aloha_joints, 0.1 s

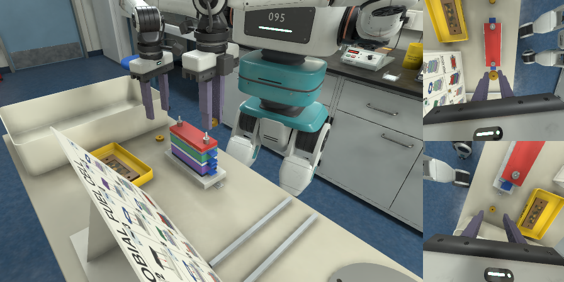R joints 105 55 -104 114 -83 85 -34, 415 -240 116, 0 0 -100, 100 4 0, 57. L joints 113 8 -105 78 115 -85 149, 475 2 188, 0 1 -100, -99 11 0, 26. Torso joints 329. Base. Camera 930 305 499, -69 -46 -56, -56 83 1
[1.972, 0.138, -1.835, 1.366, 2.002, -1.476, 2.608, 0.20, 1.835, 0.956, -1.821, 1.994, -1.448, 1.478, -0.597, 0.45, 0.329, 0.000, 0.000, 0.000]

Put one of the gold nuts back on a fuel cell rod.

[1.955, 0.094, -1.842, 1.350, 1.999, -1.446, 2.720, 0.10, 1.745, 0.976, -1.858, 2.001, -1.543, 1.400, -0.672, 0.42, 0.329, 0.000, 0.000, 0.000]
